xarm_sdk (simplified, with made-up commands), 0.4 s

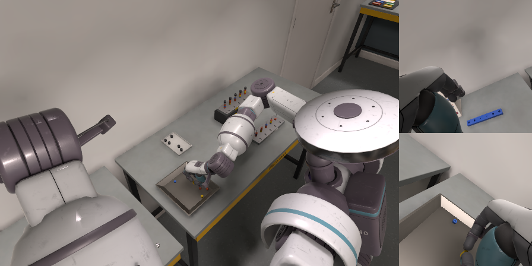R 580 -17 39, 9 -2 -100, 99 -9 9, 0, tips 24 44 133, 27 70 136, 9 54 84. L 502 517 674, 0 0 -100, -100 0 0, 119, tips 21 14 152, 30 -130 154, 6 -130 154. Base. Camera 99 610 1130, 41 -59 -70, -83 -56 -2
right.set_servo_cartesian([580.3, -16.7, 39.1, 174.7, 0.4, 84.6])
right.set_gripper_position(0)
right.move_thumb(24.4, 44.2, 133.4)
right.move_index(27.4, 70.1, 135.7)
right.move_middle(8.8, 54.0, 84.3)
left.set_servo_cartesian([502.4, 516.5, 673.9, -179.8, -0.2, -90.1])
left.set_gripper_position(850)
left.move_thumb(21.4, 13.5, 151.9)
left.move_index(29.9, -129.6, 153.6)
left.move_middle(5.7, -130.1, 154.5)
base.move(0.0, 0.0, 0.0)

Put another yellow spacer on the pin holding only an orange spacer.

right.set_servo_cartesian([580.6, -116.9, 54.6, 174.6, 0.3, 82.2])
right.move_thumb(24.4, 47.2, 132.4)
right.move_index(27.6, 68.1, 134.7)
right.move_middle(8.8, 54.8, 84.6)
left.set_servo_cartesian([502.0, 515.3, 674.6, -179.8, 0.0, -90.1])
base.move(-0.1, -0.1, 0.0)
